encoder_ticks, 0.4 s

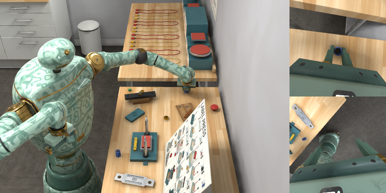R joints 126 64 -85 124 -114 136 -167, 359 -277 1143, 0 0 -100, 0 -100 0, 110. L joints 57 72 -67 58 85 -91 -46, 379 734 827, -21 46 -86, 91 41 0, 24. Torso joints 300. Base. Camera 1171 -887 2147, -45 65 -61, 84 55 -3
3479,2780,1080,3457,746,3600,145,110,2701,2870,1285,2702,3011,1017,1521,24,300,0,0,2048

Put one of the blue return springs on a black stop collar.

3479,2781,1080,3458,746,3600,144,110,2711,2886,1291,2731,3023,987,1536,0,300,0,0,2048
